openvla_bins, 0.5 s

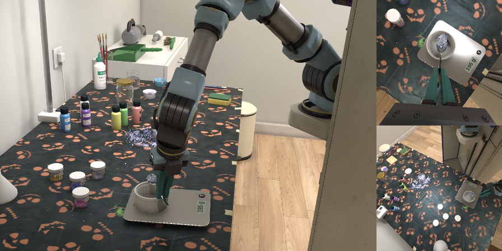R -63 163 1074, -17 78 61, 92 -10 38, 7. Camera 663, 5 -92 -38

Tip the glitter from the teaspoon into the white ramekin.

129 129 126 128 127 127 0
